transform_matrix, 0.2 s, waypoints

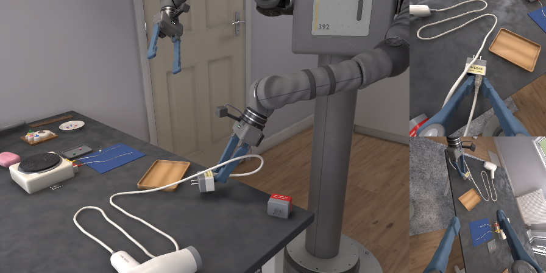R 412 -495 296, 68 21 -71, 72 -37 58, 94. L 635 -227 52, 32 -43 -84, -85 -52 -5, 15. Camera 1461 107 545, -84 -38 -39, -39 92 -5
right matrix: 0.145 0.721 0.678 0.412 0.904 -0.375 0.205 -0.495 0.402 0.583 -0.706 0.296; gripper: 0.094
left matrix: 0.416 -0.852 0.319 0.635 -0.735 -0.521 -0.434 -0.227 0.536 -0.054 -0.842 0.052; gripper: 0.015

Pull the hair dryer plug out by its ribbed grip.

right matrix: -0.173 0.756 0.631 0.439 0.971 0.023 0.238 -0.467 0.166 0.654 -0.738 0.287; gripper: 0.087
left matrix: 0.279 -0.925 0.258 0.626 -0.809 -0.371 -0.456 -0.223 0.517 -0.082 -0.852 0.058; gripper: 0.000
